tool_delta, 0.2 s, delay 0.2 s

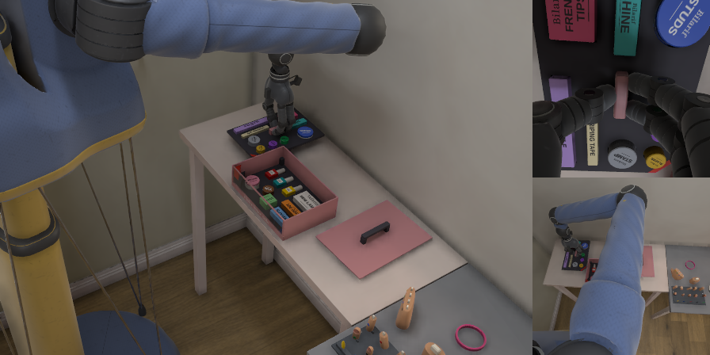R 88 1259 1707, 1 100 0, 56 0 -83, 7, tips 0 -16 176, 15 14 178, -15 14 178. Camera 1325, 3 65 76, 100 -4 0

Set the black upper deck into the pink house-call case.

R487533422500500533493t500523489i500481492m500481492
